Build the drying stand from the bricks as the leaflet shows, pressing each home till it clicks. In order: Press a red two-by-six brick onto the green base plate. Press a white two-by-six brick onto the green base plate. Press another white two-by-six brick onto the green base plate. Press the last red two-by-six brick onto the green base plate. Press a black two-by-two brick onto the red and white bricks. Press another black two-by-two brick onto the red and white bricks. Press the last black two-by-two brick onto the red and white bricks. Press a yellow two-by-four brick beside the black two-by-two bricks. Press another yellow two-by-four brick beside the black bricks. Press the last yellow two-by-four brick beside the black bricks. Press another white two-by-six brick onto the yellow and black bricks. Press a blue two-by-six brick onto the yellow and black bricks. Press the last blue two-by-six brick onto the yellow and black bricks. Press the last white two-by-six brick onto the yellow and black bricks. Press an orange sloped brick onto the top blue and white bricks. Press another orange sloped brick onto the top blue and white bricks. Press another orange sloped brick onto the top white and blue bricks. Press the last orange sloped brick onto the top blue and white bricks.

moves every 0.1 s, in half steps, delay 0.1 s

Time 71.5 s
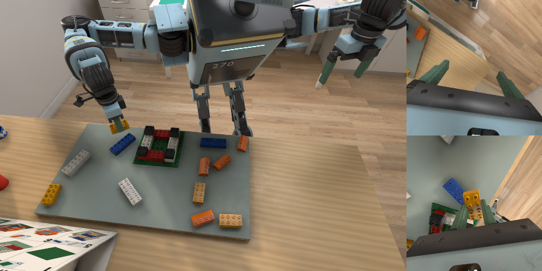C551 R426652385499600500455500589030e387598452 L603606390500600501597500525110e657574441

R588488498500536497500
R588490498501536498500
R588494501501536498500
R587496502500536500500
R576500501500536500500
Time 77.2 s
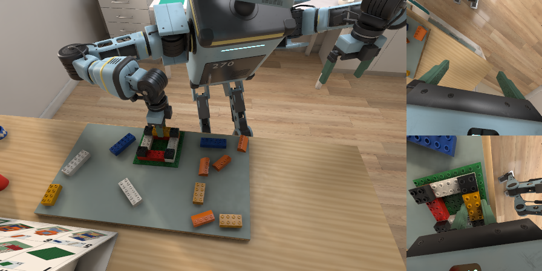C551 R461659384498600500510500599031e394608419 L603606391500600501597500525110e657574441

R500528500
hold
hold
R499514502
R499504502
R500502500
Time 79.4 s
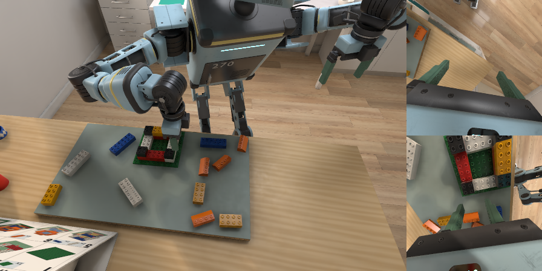C551 R480644359499600501508499600048e412609393 L603606390500600501597500525110e657574441

R559504422498498499500e568498449
R559506422498498499503
R558506423
R556510422
R556512422498498499500
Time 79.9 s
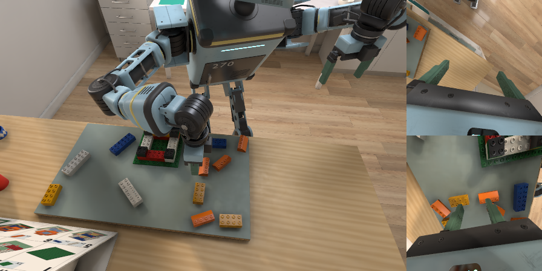C551 R496645338500600502507498600051e431610379 L603606390500600501597500525110e657574441

R556514422
R558516421497498500500
R556520422497498500500e590490479
R553524427e590488487
R549526432498498499500
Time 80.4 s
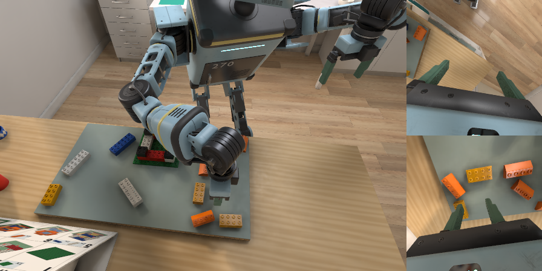C551 R511649319500600502505498600051e455609370 L603606390500600501597500525110e657574441

R540530443
R529534457497498500500
R517528472
R506520487
R499510494
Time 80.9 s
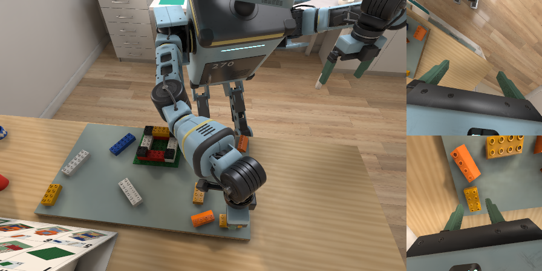C551 R521657306501600502504498600051e478608369 L603606390500600501597500525110e657574441

R498504499498500499500
hold
hold
R500514500
R500528500
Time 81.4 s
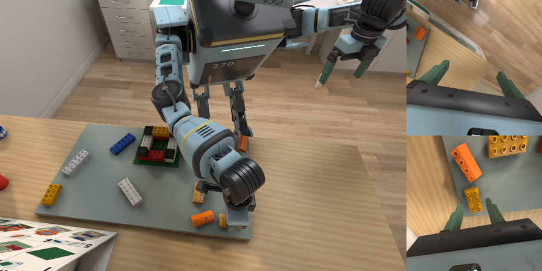C551 R521658306501600501504499600051e478609369 L603606390500600501597500525110e657574441

R500530500
R500524500
R500516500
R500508500
R500504500
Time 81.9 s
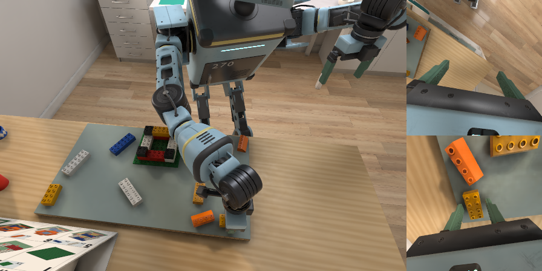C551 R521665306501600501504499600051e478612370 L603606390500600501597500525110e657574441

hold
R500500500500500500470
hold
hold
hold
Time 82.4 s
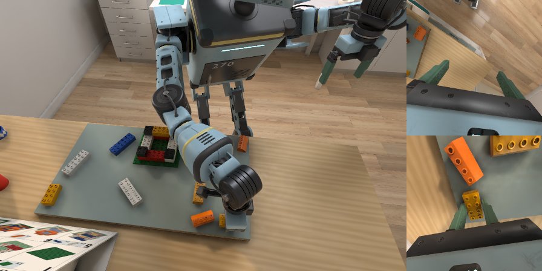C551 R521665306501600501504499600031e478612370 L603606390500600501597500525110e657574441

hold
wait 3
R499476502
R492452507
R474444523
R455452541
